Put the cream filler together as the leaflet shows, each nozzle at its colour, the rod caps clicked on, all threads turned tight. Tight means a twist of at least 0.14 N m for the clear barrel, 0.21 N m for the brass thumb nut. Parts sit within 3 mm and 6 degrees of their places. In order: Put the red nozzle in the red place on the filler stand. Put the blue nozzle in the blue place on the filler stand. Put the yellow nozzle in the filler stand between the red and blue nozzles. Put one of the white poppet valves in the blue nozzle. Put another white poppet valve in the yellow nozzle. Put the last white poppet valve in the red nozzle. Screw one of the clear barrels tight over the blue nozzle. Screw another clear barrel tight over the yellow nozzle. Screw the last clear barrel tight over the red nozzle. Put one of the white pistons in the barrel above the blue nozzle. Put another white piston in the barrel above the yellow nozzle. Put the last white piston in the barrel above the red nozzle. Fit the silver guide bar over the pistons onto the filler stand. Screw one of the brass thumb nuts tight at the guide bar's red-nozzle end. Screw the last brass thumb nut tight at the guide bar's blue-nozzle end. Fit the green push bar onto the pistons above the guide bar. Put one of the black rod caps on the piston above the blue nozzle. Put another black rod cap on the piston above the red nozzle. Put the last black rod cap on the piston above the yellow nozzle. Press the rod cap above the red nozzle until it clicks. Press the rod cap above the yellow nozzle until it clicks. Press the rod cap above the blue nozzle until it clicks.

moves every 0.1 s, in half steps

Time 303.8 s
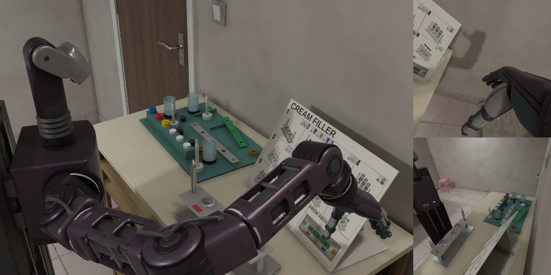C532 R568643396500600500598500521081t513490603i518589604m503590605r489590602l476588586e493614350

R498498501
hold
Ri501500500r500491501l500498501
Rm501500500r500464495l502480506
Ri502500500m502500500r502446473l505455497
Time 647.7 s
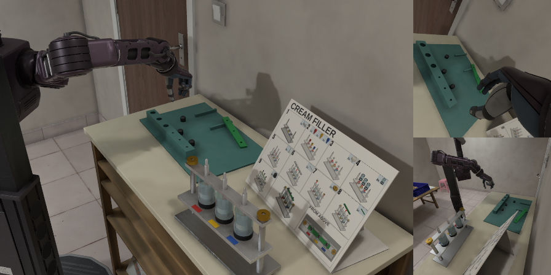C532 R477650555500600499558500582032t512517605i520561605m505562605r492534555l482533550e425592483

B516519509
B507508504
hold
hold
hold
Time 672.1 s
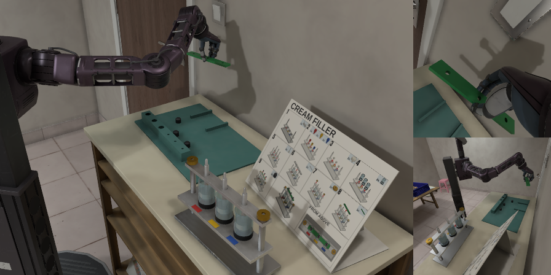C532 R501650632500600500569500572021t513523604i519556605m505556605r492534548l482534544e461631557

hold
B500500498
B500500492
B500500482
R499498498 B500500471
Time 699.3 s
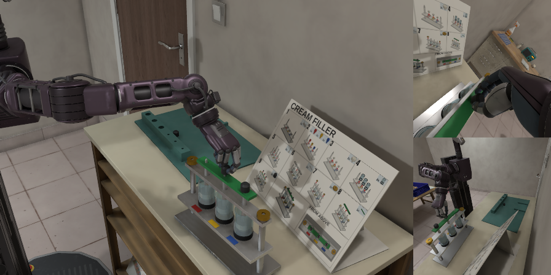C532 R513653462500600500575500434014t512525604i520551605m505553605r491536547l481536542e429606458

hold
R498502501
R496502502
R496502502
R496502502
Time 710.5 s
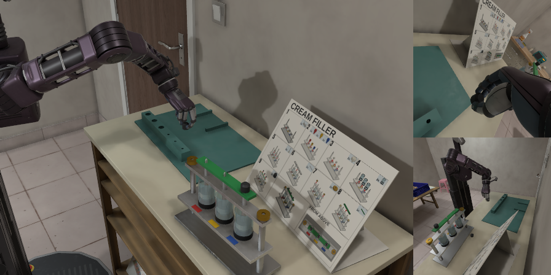C532 R484672547500600500580500440015t513525604i520552605m505553605r492534548l482534544e442592508

R527450381500504500500e480480388
R525454381498504501500e477492391
R525456381498504501500e472496396
R525456381497504499500e466496405
R527456381499504498500e463502409
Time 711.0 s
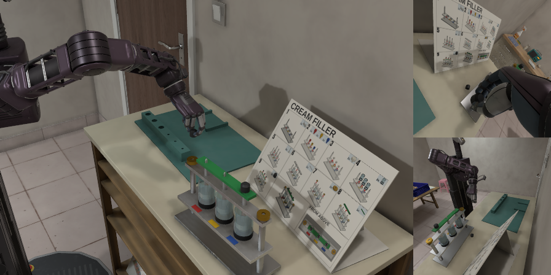C532 R492659514500600500578500437015t513525604i520552605m505553605r492534548l482534544e435589481

R527460381500504500500e462510416
R528460378500504500500e464518420
R528462378498504501500e465526426
R528466378497504499500
R526474388499504498500
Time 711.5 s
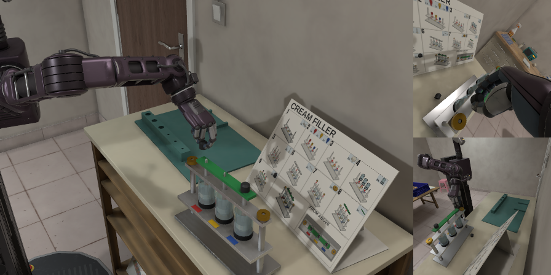C532 R499651487499600500576501435015t513525604i520552605m505553605r492534548l482534544e426594462

R516482426e485526465
hold
R499498498
hold
hold
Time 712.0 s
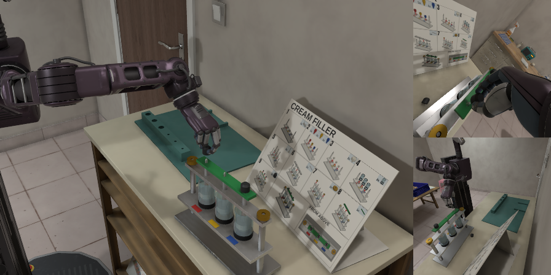C532 R501649477500600500575500434015t513525604i520552605m505553605r492534548l482534544e424597457

hold
R498514501e503514496
R497526504e505526493
R497532504
R498526501
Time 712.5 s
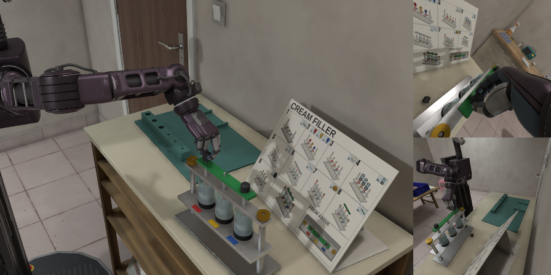C532 R501653477500600500575500434015t513525604i520552605m505553605r492534548l482534544e425600456

R498514501
R496504502
hold
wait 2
R499502503
R499506503t501511497i500494499m500495499r500501499l500501499
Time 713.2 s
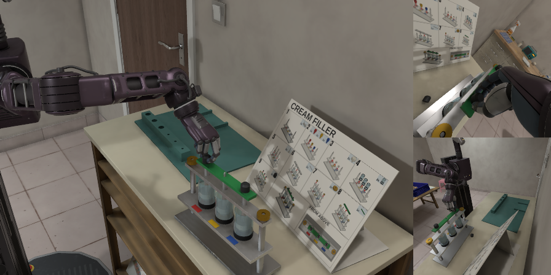C532 R501656477500600500575500434015t513525604i520552605m505553605r492534548l482534544e425601456

R499506503t500504499i500498499m500498499r500501500l500501500
Rt500499500i500501500m500501500r500499500l500500501
Rt500497500i499503500m500503500r500499500l500499501
Rt500495500i500505500m500505500l500499500
R498502501t500493500i500509500m500508500r500500503l500500501
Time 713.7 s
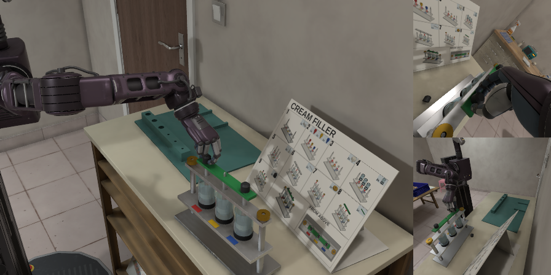C532 R501656477500600500575500434023t513521604i520556605m505557605r492534548l481534544e426601456

Rt500495500i500507500m500505500l500500501
Rt500498500i500504500r500500506l501499505
R496496502
R498484501l500500503
R498470501r500500502l500500501
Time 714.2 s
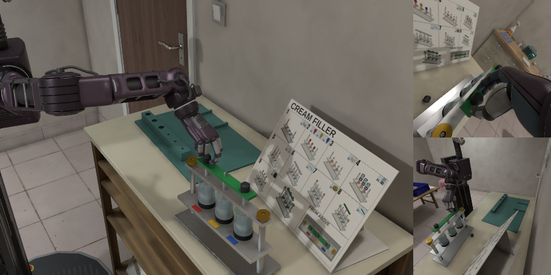C532 R501655477500600500575500434031t513517604i520561605m506561605r492534554l482533549e425601456

R499450503l500500501
R500438504498500501500m500501500
R507436510493496503500
R519446522486490509500
R539470539475480517500
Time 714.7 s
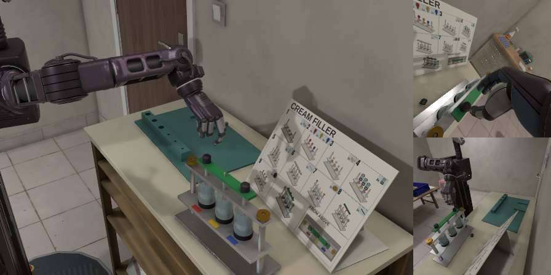C532 R503642478498600496577499436032t513517604i520561605m506562605r492534555l482533549e426596460

R555494556465472524500e563476608
R568520567459468526500
R566544568462470523500
R542576546472478516500
R517602521483486510500
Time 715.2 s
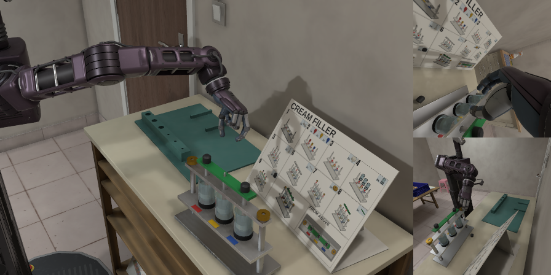C532 R517649492483592465590500456032t513517604i520561605m506562605r492534555l482533549e442598487

R501622502493494503500
R496632497
R496638500e517580499
R496634502e514586502
R496626502e511592504
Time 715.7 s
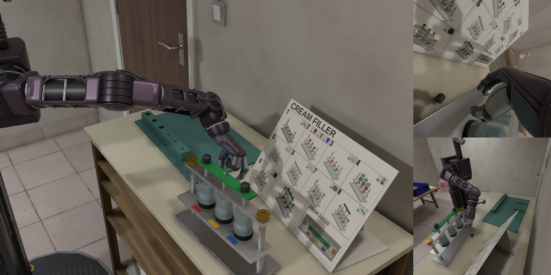C532 R517685492482591462591500458032t513517604i520561605m506562605r492534555l482533549e447616488

R498610501
R497586499
R498558501e501548511
R496530502e498532501
hold
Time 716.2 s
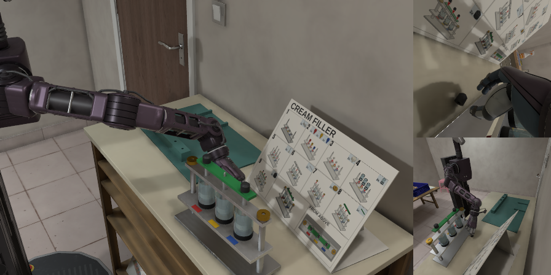C532 R517701492482591462591500458032t513517604i520561605m506562605r492534555l482533549e447631491

hold
hold
hold
R497524504
R497548504498498501500
R497552504
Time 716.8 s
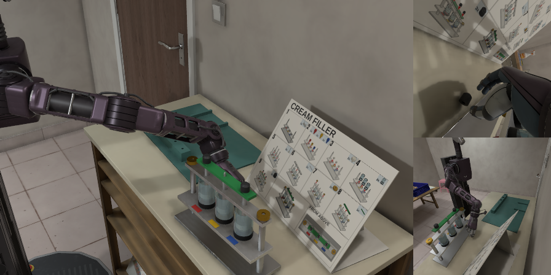C532 R517706492482591462591500459032t513517604i520561605m506562605r492534555l482533549e447634493

R498538501
R496520502
Rt500505500i500494500m500496500
R498500501
Rt500505500i500494500m500496500
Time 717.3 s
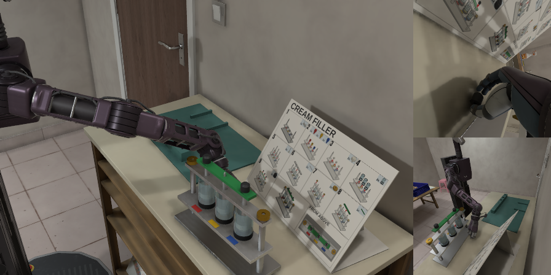C532 R517711492482590461591500459025t513521604i520557606m506559605r492534555l482533549e447639495

Rt500504500i500494500m500496500
Rt500504500i500494500m500496500
Rt500504500i500494500m500496500
Rt500499500i500499499m500496500
Rm500496500
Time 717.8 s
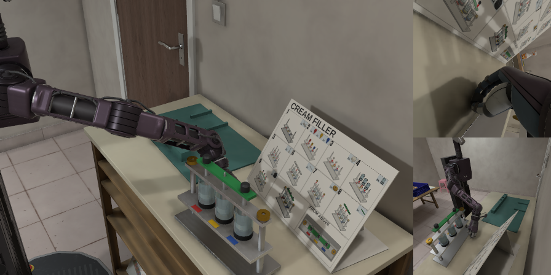C532 R517712492482590461591500459017t512523605i520552606m506554605r492534555l482533549e447639495

Rm500495500
Rt501508498i499495499m500500499
Rt501515496i499492498m500498498r500500498l500500499
Rt501519495i499491498m499496498l501500498
Rt502516496m499494498r500500497
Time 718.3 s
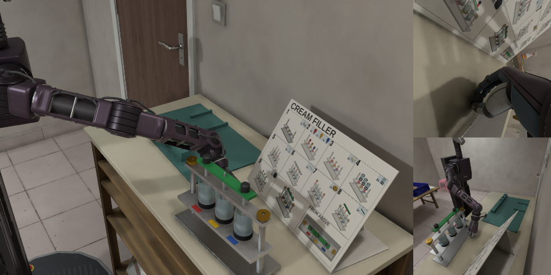C532 R517712492482590461591500459014t512526604i521551605m506553605r492534554l482533549e447639495

R496488502t502514496i498490497m499493497l501501498
R497476504t503513496r500500498l500500498
R496456511r500500498l500500498
R494440525501502497500
R490434558505508493500m500494498r500500498l500500498e507454505
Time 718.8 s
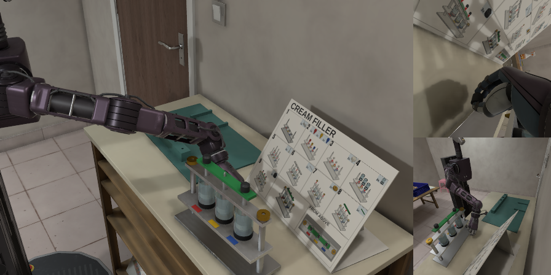C532 R516704494483591461591500459013t512526604i520551606m505552605r492533551l482533546e447634493

R486440591512514488500e507456523
R481452622520526477500i498489496r500500498l500501498e508470540
R476466640529536468500e505478548
R473484648538548460500e506484564
R472500649546554452500r500501499l500501499
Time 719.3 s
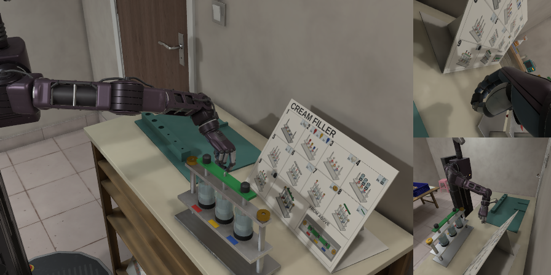C532 R513694523496598483577492437013t512526604i521551606m505552605r492533548l482534543e449626503

R471520647548558448500e499506587
R473534637546558449500
R475544619543552455500
R480548592536542463500m500495498r499501499
R489536556522526476500
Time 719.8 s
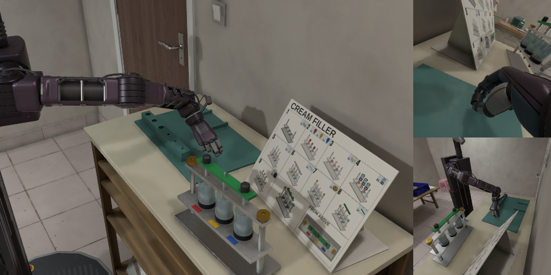C532 R508702554532594511542497409013t512526604i521551606m505552605r492534548l482535543e447633522

R493524528
R496510511
R497502504
hold
hold
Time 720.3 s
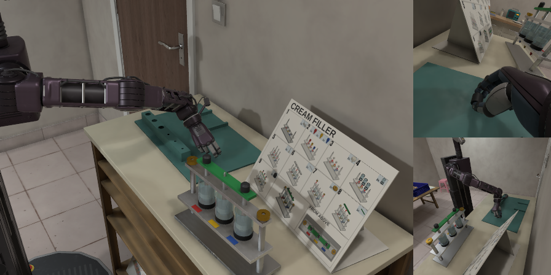C532 R507706559539591515535500406013t512526604i521551606m505552605r491535547l482535543e446637526

R483504497500522500500e495502522
R472510493500542500500e488504548
R477514498499536498500e484508545
R489512501
R496510500500504500500
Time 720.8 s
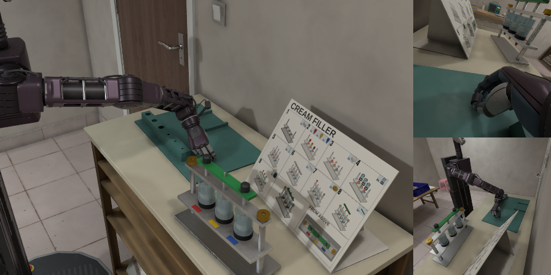C532 R504709558542591506515500401013t512526604i521551606m505552605r491535547l482535543e443638533

R497506499t503510497i498491497m500496498r500501500
Rt501503499i499497499m500499499
Rt500499500i500501500m500501500r500499500
Rt500497500i500503500m500503500r500499500
Rt500496500i500505500m500505500
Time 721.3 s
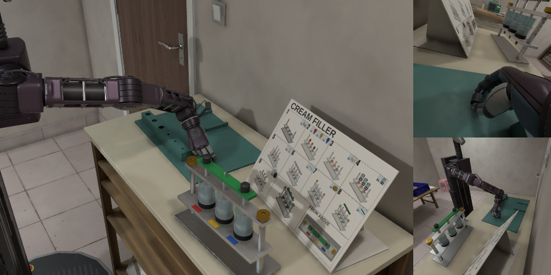C532 R504710558541591506515500401018t512523604i521553606m505554605r491535547l482535543e443639534

Rt500491500i500512499m500510500r500500503l500499503
Rt501494500i500509500m500507501r500499503
Ri499505500r500499506l501498505
Rm500501500l500500503
hold
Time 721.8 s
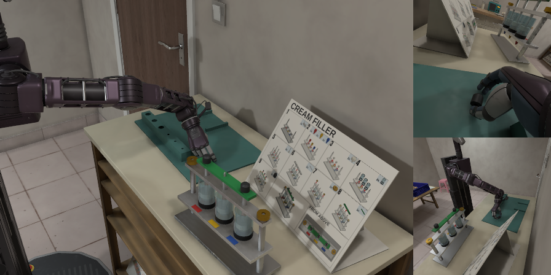C532 R504710558541591506515500401033t513516604i520562605m505562605r492534553l482534548e443639534

R498496501r500500502l500500501
R498484501r500500502l500500501
R498468501500498500500m500501500
R497456499502488499500l500500501e517450474
R498452496503474496500
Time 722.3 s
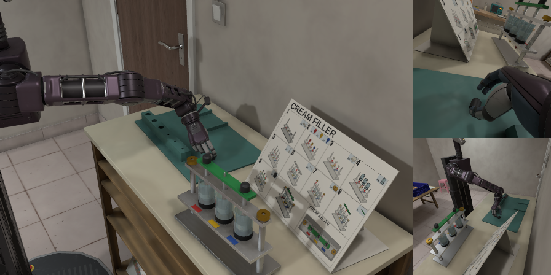C532 R504703558541591509520501402034t513516604i520562605m505563605r492534555l481534549e445634531

R501462493508444494500l501499501
R501478493514418493500e526460370
R500490491518402491500
R501496493519398489500
R503498496517396490500
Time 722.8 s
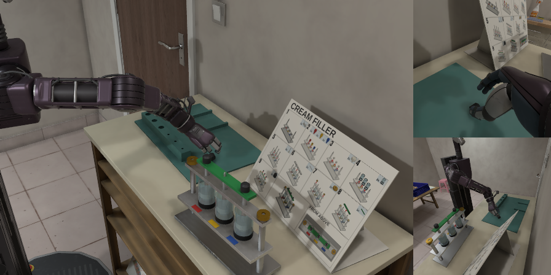C532 R504699557531585543574507434034t513516604i520562605m505563605r492533555l482533550e449624503

R504500498517396490500
R505504497517396490500
R509510496519398489500
R509514496517408490500
R505516497514424491500
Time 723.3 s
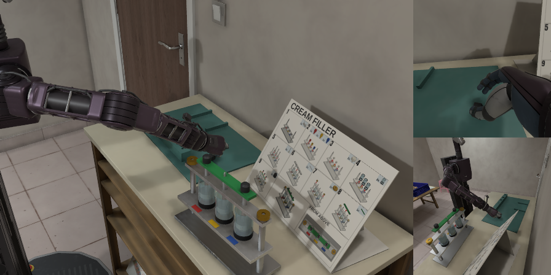C532 R505701557485575564598502520034t513516604i520562605m505563605r492533555l482533550e447629488

R503512501508454494500
R498506501503480496500
hold
hold
hold
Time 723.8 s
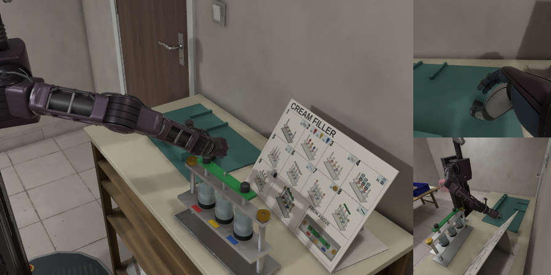C532 R505702557477574563594500534034t513516604i520562605m505563605r492533555l482533550e447633491

R497518504501510502500
R496536506501518502500
R495538504500516500500
R496524502
R498512501
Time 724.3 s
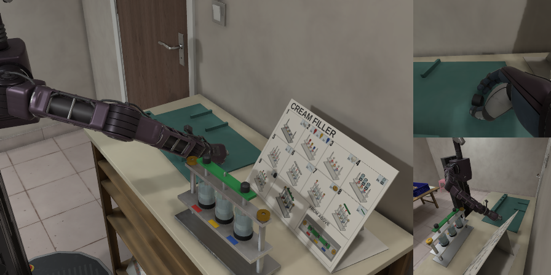C532 R505709558483574565597500526034t513516604i520562605m505563605r492533555l482533550e446639490

R498506501t500505500i500495500m500495500
hold
Ri500495500m500495500
Rt500504500i500494500m500495500
Rt500503500i500495500m500495500
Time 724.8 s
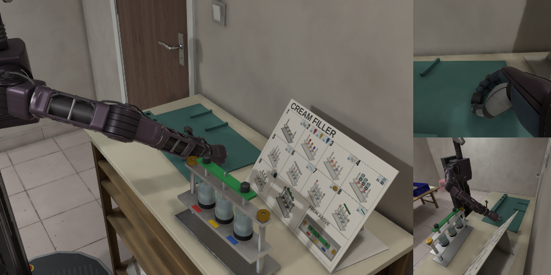C532 R505710558483574565597500526021t513522604i520555606m505556605r492533555l482533550e446639491

Rt500504500i500494500m500495500
Rt500504500i500494500m500495500
Rt500501500i500499500m500499500
Rt500507498i500497498m500497498r500500499
Rt501513496i499495497m500495497r500500498l500500498
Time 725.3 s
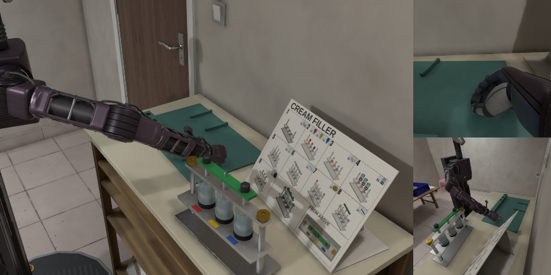C532 R505710558483574565597500526017t513523605i520552605m505553605r492533555l482533550e446639491

R496498502t501516495i499493497m500494497r500500497
R496488502t501512496i499495498m500495498l501500498
R497476499t501510497i499495499r500500498l501501498
R498448496496496495500t501509498r500500498
R498422492492490488500r500500498l500500498
